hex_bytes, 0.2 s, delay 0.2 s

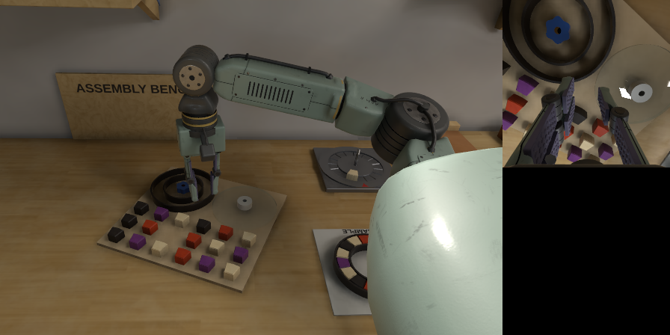R -83 471 611, 0 100 0, 96 -1 27, 29. Base. Camera 543, 2 57 82, 100 -3 0

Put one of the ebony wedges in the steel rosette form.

8BB5CD8067FF804467C14800800800
